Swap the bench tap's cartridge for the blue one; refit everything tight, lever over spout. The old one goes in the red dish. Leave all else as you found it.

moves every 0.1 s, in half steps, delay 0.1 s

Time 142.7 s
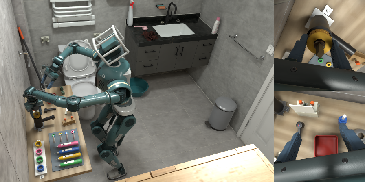C540 R349830635457579456429500570078e388802732 L349841570500600500563500578047e421790551

L501500504500478500513
hold
hold
hold
hold
hold
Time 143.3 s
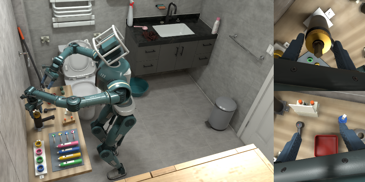C540 R349830635457579456429500570078e388802732 L349841570500600500555500583060e421790551

L500498500500542500500
L500500500502584500500e500492500
L500500500502602499500
L498498500502608499500
L500500502504610499500
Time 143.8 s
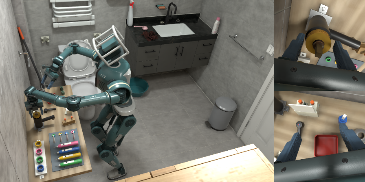C540 R349830635457579456429501570078e388802732 L349841570500600500596500527060e421790552

L500502500504612499500
L500500498504610501500
L500500500504612501500e499498498
L500500500502610499500
L500500500502610499500
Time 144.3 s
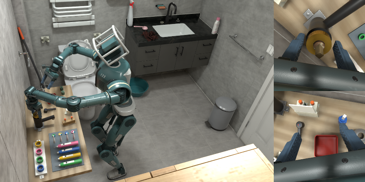C540 R349830635457579456429500570078e388802732 L349841570500600500571500430060e421790552

L500502500502610499500
L500500500504610501500e499498498
L500498502504610499500
L500500500502610499500
L500502500502610499500
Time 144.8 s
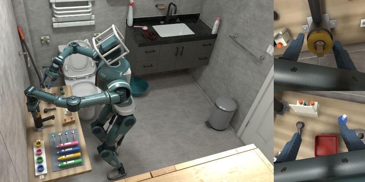C540 R349830635457579456429500570078e388801732 L349841570500600500476500403060e421791552

L500500498504610501500e501498496
L500500500504610501500
L500498500502612499500
L500498502502610499500e499494504
L500500500504610499500
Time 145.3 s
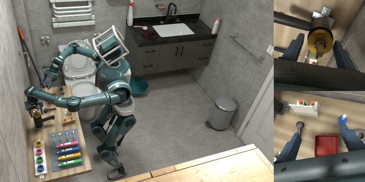C540 R349830635457579456429500570078e388802732 L349841570500600500404500472060e421791552

L500500498504610501500
L500502498504610499500
L500500500502604499500
L500500502502594500460e500496500
L500500500502560500460
